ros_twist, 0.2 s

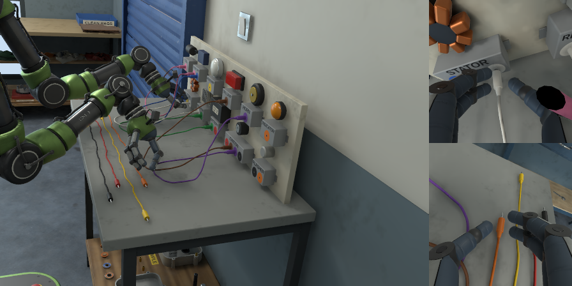R 469 -153 48, -4 -82 -57, -89 -23 40, 20, tips 0 -19 145, 12 18 147, -12 18 146. L 719 348 50, 80 12 -59, -15 -91 -40, 21, tips 0 19 146, 12 -19 147, -12 -19 146. Base. Camera 229 -1190 580, 35 85 -39, 93 -34 9

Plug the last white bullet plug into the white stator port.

right_twist: {linear: {x: -0.002, y: 0.000, z: 0.001}, angular: {x: 0.00, y: 0.00, z: 0.00}}
right_gripper: {position: 0.020}
right_thumb: {thumb_x: 0.000, thumb_y: 0.000, thumb_z: 0.000}
right_index: {index_x: 0.000, index_y: 0.000, index_z: 0.000}
right_middle: {middle_x: 0.000, middle_y: 0.000, middle_z: 0.000}
left_twist: {linear: {x: -0.019, y: 0.001, z: -0.001}, angular: {x: 0.00, y: -0.08, z: -0.06}}
left_gripper: {position: 0.020}
left_thumb: {thumb_x: 0.000, thumb_y: 0.000, thumb_z: 0.000}
left_index: {index_x: 0.000, index_y: 0.011, index_z: -0.001}
left_middle: {middle_x: 0.000, middle_y: 0.006, middle_z: -0.001}
cmd_vel: {linear: {x: 0.000, y: 0.000}, angular: {z: 0.00}}
